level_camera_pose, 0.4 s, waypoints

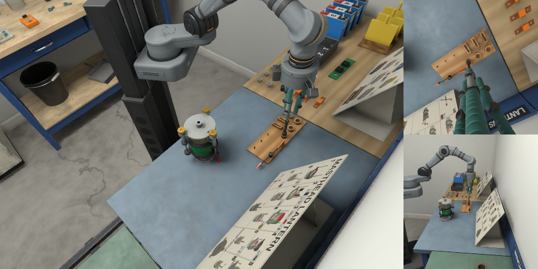R 213 678 604, -1 100 0, 57 0 82, 23. Base. Camera 1667, -9 78 61, 99 12 0
R553669401499600500557500582023 B500500500

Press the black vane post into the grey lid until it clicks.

R553670401500600500557500582023
